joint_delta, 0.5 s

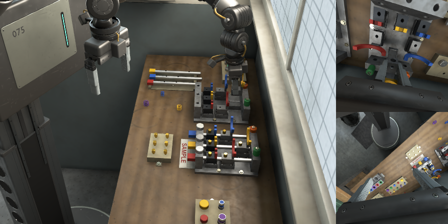R joints 134 -5 -96 119 -57 33 -138, 312 42 406, 0 0 -100, 0 100 0, 110. L joints 71 73 -91 92 -66 -11 135, 444 572 100, 11 6 -99, -47 88 0, 25. Torso joints 874. Base. Camera 875 -576 964, -42 65 -63, 84 54 0

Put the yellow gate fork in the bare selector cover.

L457484492473555490483475 B500500500
